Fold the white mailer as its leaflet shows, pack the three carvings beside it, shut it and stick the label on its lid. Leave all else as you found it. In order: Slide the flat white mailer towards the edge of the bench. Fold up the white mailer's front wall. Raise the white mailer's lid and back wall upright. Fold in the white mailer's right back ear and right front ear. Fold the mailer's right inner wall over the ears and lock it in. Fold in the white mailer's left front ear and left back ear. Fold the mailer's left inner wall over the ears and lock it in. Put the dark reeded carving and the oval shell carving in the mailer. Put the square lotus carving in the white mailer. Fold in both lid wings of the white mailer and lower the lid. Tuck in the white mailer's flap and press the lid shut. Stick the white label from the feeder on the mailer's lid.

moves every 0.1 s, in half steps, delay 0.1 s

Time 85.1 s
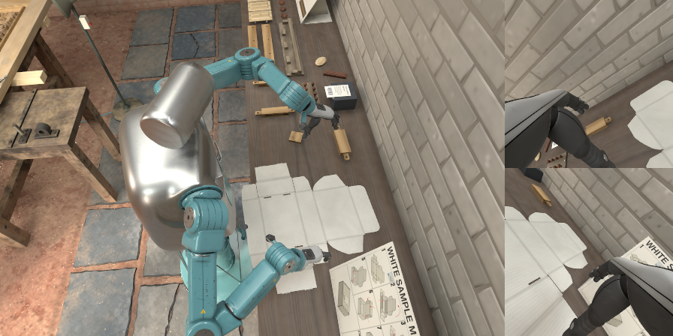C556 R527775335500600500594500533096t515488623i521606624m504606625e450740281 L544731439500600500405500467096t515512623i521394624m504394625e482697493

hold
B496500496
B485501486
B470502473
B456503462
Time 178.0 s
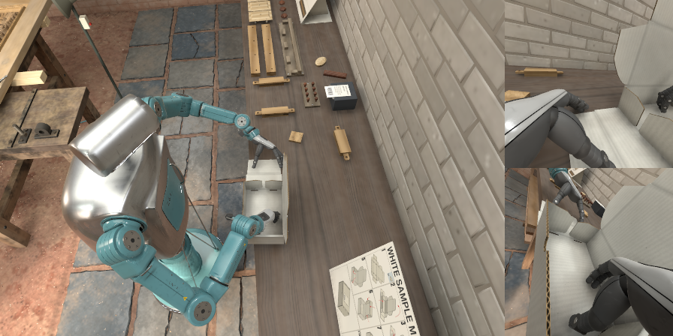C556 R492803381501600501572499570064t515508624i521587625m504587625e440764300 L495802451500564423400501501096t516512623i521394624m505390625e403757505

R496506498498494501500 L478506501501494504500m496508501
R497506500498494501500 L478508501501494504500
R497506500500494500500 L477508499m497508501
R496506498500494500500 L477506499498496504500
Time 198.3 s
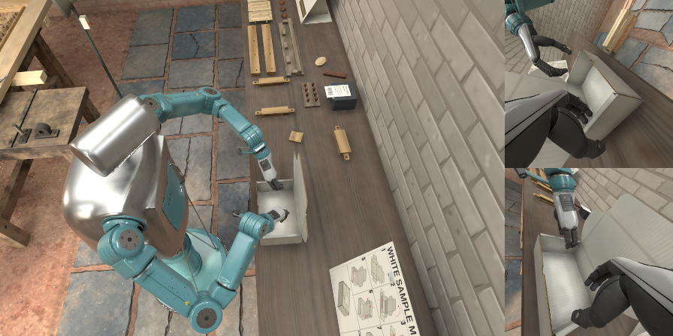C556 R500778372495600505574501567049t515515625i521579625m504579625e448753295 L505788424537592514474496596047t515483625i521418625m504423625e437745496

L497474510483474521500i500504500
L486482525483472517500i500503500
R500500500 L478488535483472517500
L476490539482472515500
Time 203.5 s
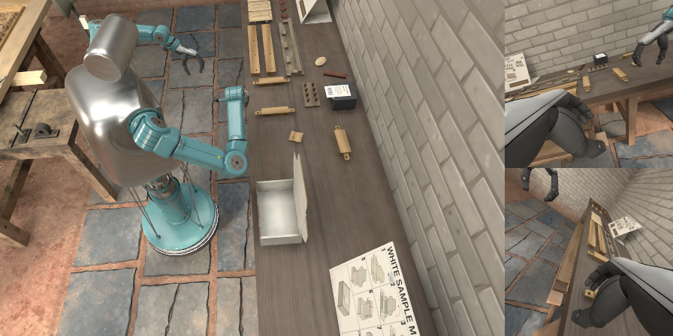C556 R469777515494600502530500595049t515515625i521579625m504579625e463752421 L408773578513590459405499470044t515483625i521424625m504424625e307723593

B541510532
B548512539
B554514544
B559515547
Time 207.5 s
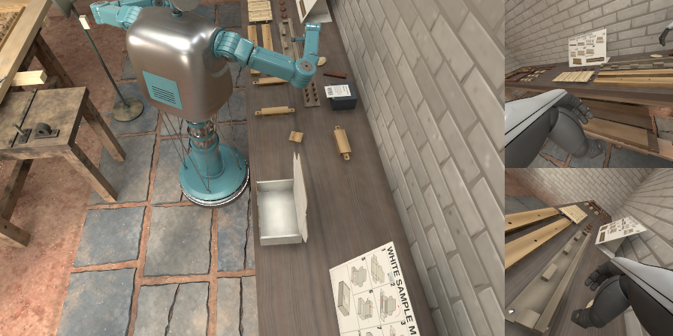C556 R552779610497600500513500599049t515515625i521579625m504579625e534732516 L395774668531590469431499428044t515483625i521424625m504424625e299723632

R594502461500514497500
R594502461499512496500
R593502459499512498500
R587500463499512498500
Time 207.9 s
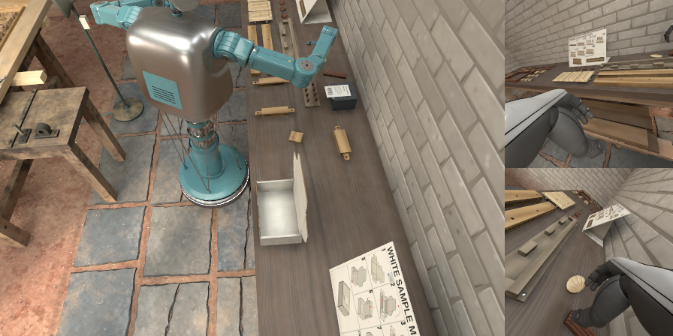C556 R572779601499600500522500598049t515515625i521579625m504579625e535729514 L395774668531590469431499428044t515483625i521424625m504424625e299723632

R575502467500510497500
R545502481500506497500
R517500493
hold
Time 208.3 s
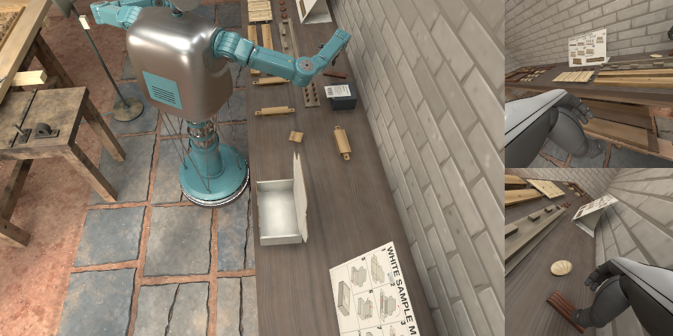C556 R584779595500600501528500596049t515515625i521579625m504579625e535730516 L395774668531590469431499428044t515483625i521424625m504424625e299723632

hold
R509534499499502498500
R520566498499504498500
R523582498498504501500
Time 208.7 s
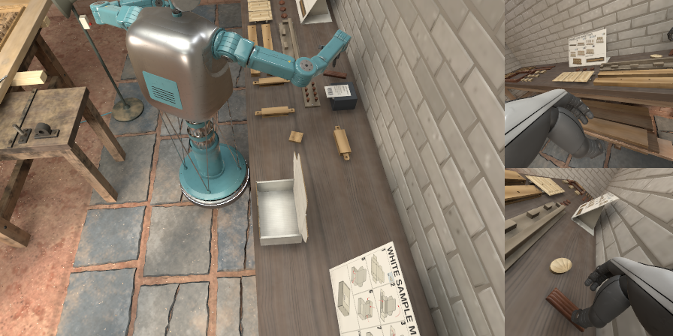C556 R586784595500600500529500596049t515515625i521579625m504579625e535731517 L395774668531590469431499428044t515483625i521424625m504424625e299723632

R521578502500504500500
R512566504
R505552504
R502536503
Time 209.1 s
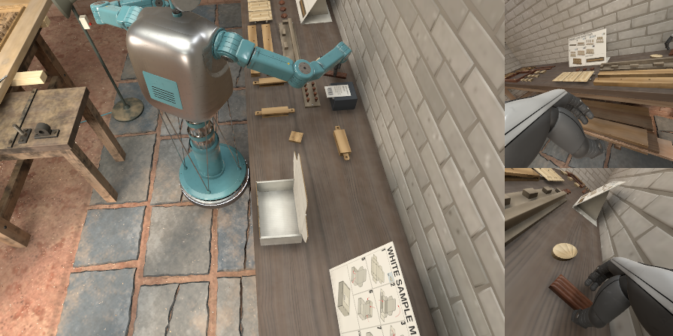C556 R589799595500600500531500595049t515515625i521579625m504579625e533739524 L395774668531590469431499428044t515483625i521424625m504424625e299723632

R501524502
hold
R500502500
hold
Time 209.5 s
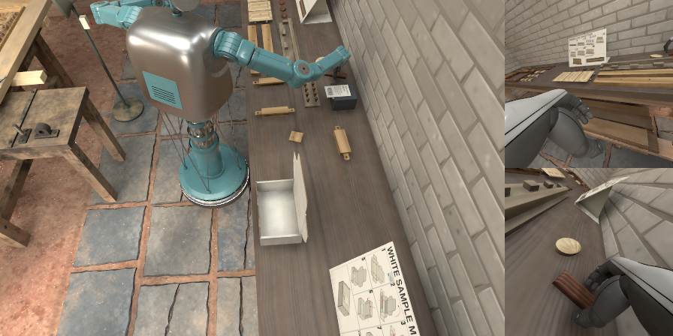C556 R589803596500600500531500595049t515515625i521579625m504579625e532741526 L395774668531590469431499428044t515483625i521424625m504424625e299723632

hold
R500500500
hold
R500500497
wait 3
Rt500507500i500495501m500495501
Rt500513500i500489501m500490501
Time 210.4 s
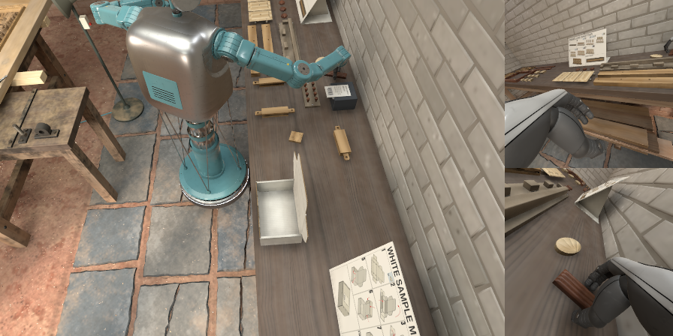C556 R589803595500600500531500595049t515515625i521579625m504579625e532741526 L395774668531590469431499428044t515483625i521424625m504424625e299723632

Rt500513500i500488500m500488500
Rt500512500i500487500m500487500
Rt500499500i500497500m500494500
Rt500506498i500495498m500499499
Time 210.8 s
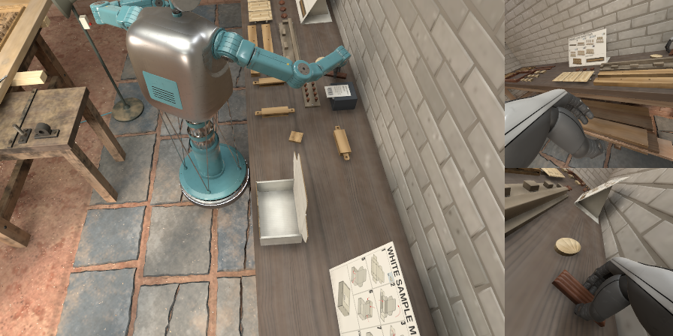C556 R590803596500600500531500595028t515525625i521568627m504568626e532741526 L395774668531590469431499428044t515483625i521424625m504424625e299723632

Rt501513496i500493497m500499498
Rt502519495i500490497m500498498
Rm500496498
Ri499488497m500494498
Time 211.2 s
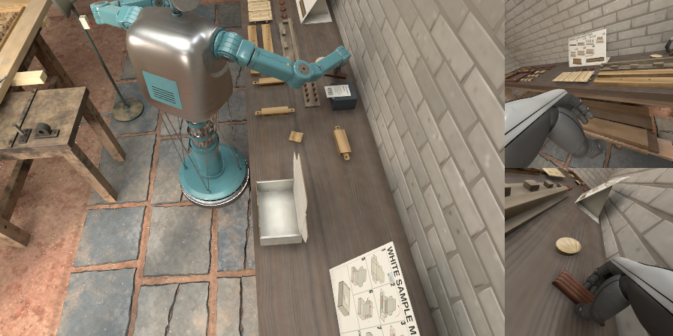C556 R590803595500600500531500595027t515526624i521568626m504569625e532741526 L395774668531590469431499428044t515483625i521424625m504424625e299723632

hold
hold
R500480500 L484502519501488504500t500505499i500495500m500495500
R500458500 L466502536501474509500t500511499i500489500m500489500
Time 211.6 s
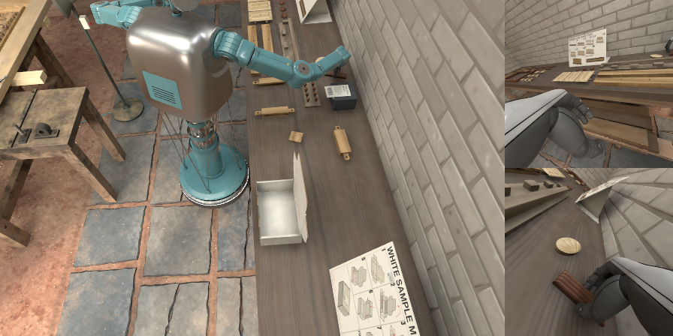C556 R589803595500600500531500595027t515526624i521568626m504568625e532741526 L395774669531590470431499427044t515483625i521424625m504424625e299723632

R500436500e513466481 L455502547501466512500t500516500i500484500m500484500
R498422501e515460480 L452504551501464512500t500518500i500483500m500482500
R492414503500500503500 L452506553499464513500t500518499i500483499m500482500
R480418502501498504500 L452506553499464513500m500488500
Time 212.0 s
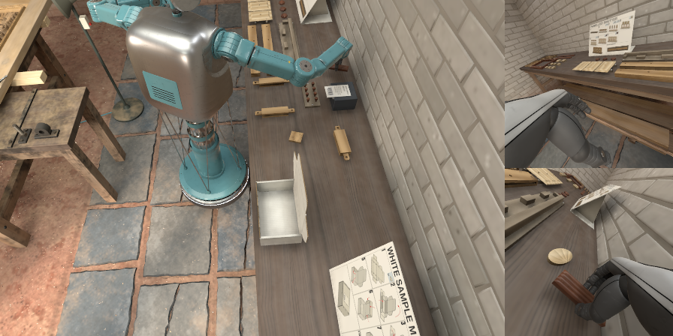C556 R589789596500600500531500595027t515526624i521568626m504568625e534735522 L385775679530593478451495413081t515501625i521405626m504405625e297719631

R450442508503498508500 L452504553502462513500
R417470514503496515500 L452504553502462513500
R397486516504496519500 L452504553502464513500
R395490518505496518500 L452504553502464513500
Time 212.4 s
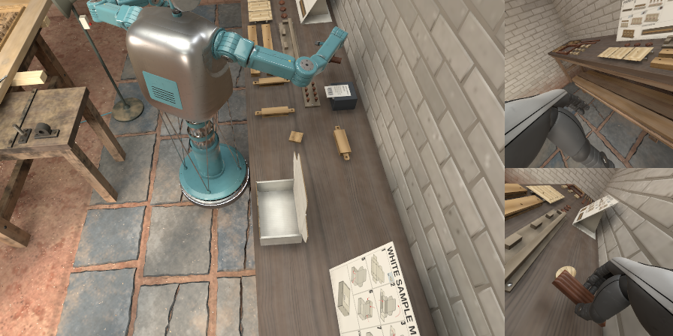C556 R576778598493600501529501596027t515526624i521568626m504568625e535729515 L375776691526595485477491403096t515510623i521397625m504396625e297719631

R392492517505496518500 L454504552502464513500
R392490517505496518500 L454504552499462513500
R393490519504494519500 L455504554499462513500
R393492519504494519500 L452506553502464513500
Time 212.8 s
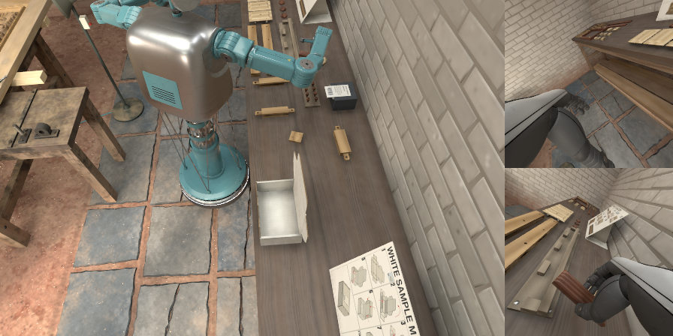C556 R553776602481598504526501597027t515526624i521568626m504568625e534724509 L365777702521597492505490401096t515510623i521397625m504396625e299723633

R393492519505496518500 L452506553502464513500
R394492516505496518500e500492497 L452504553500464514500
R395490518505496518500 L455504554500464514500
R396490519505496518500 L455506554502464513500
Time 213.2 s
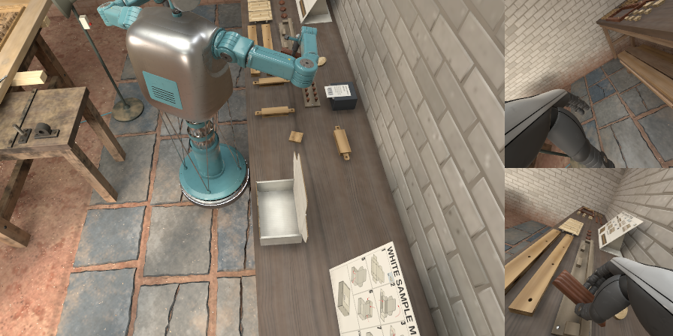C556 R530774605468595507523501597027t515526624i521568625m504568625e534723507 L354778714513599496532492405096t515510623i521397625m504396625e305728637

R402492517505494518500 L455506554502462513500
R414494514504496517500 L454504552502462513500
R448496510 L457504550502466513500
R481498504 L462504544501472512500
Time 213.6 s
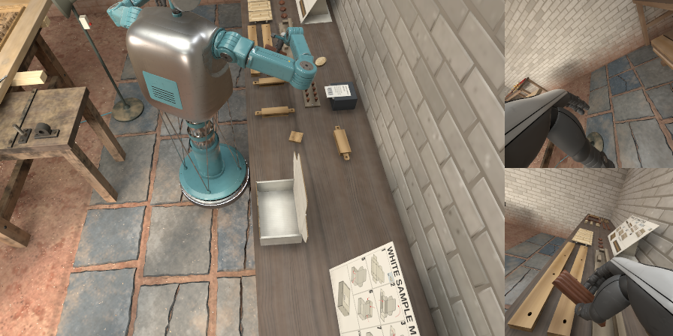C556 R510773609457590509520500598027t515526624i521568625m504568625e534727509 L344779725504600499557497418096t515510623i521397625m504396625e314733643

L480502527500482507500
hold
L500500500
hold
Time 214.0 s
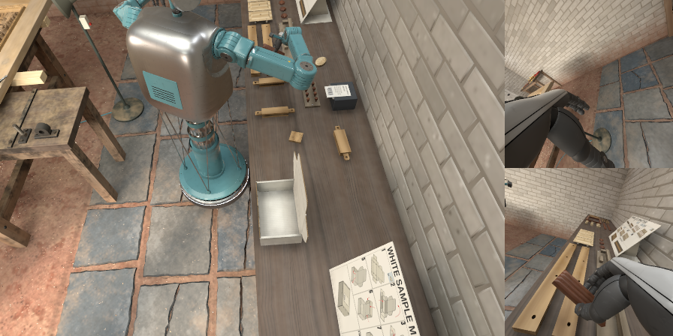C556 R510772609457590509520500598027t515526624i521568626m504568625e534728509 L341779730500600500565500424096t515510623i521397625m504396625e320734647

Rt501517495i500489497 B499500499
B496502493
L500500500 B491505483
B484508470
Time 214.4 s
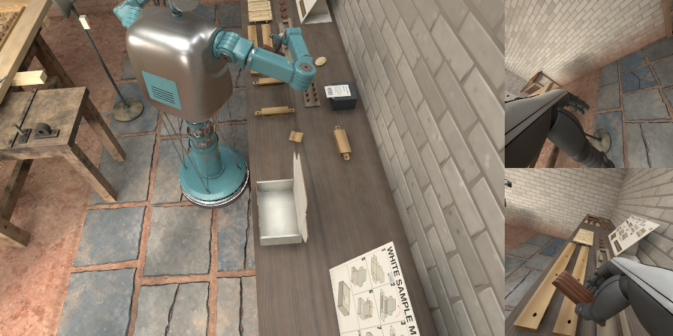C556 R510773607457590509522500598027t515526624i521568626m504568625e533728508 L342779730500600500564500423096t515510623i521397625m504396625e320734647

B477511458
B472514448
B468517439
B464519432
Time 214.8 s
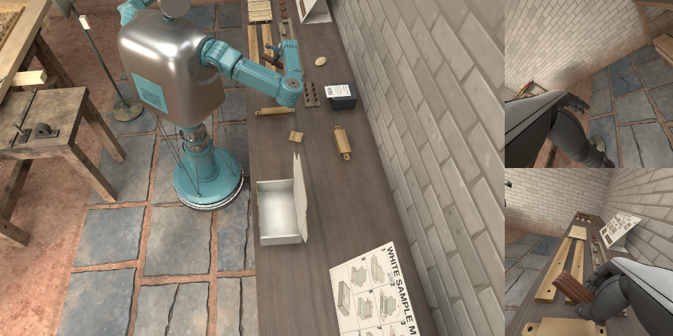C556 R507772585459590515535500594027t515526624i521568626m504568625e519728487 L358779730500600500553500415096t515510623i521397625m504396625e324734651

B462521428
B461522425
B461522424
B461521426
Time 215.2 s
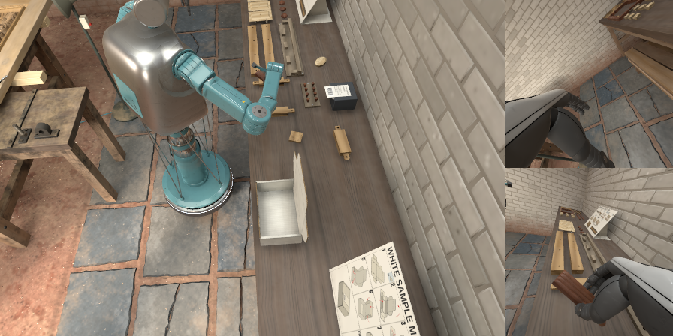C556 R497772551463590524555500584027t515526624i521568626m504568625e487727453 L384779726500600500533500406096t515510623i521397625m504396625e333734656

B463520430
B467518436
B471516444
B476513454
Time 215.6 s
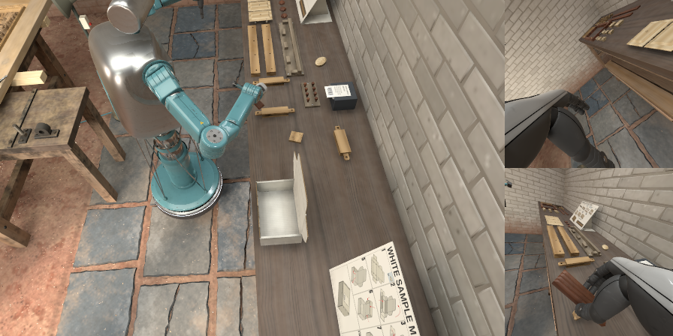C556 R481772523469590531571500571027t515526624i521568626m504568625e450727428 L406779717500600500513500401096t515510623i521397625m504396625e343734659

B481509464
B487506476
B494503488
B501500493
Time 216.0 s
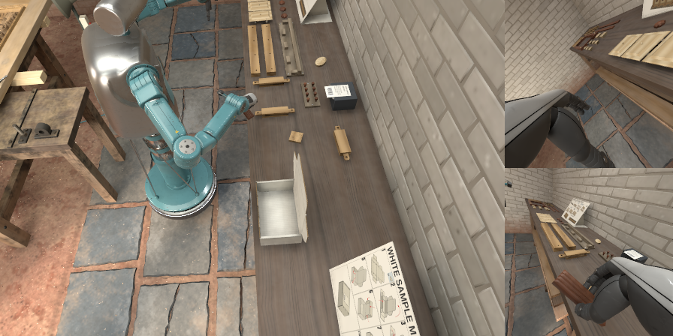C556 R471772511472590534577500563027t515526624i521568626m504568625e428727418 L416779711500600500503500400096t515510623i521397625m504396625e348734660

B508498487
B515496475
B521494462
B526492451
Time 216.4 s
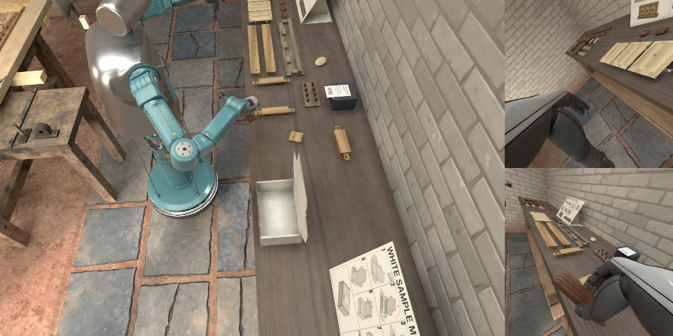C556 R474772505474590535581500559027t515526624i521568626m504568625e426728415 L430779708500600500497500400096t515510623i521397625m504396625e356734660

B531490441
B535489434
B538488428
B540488425
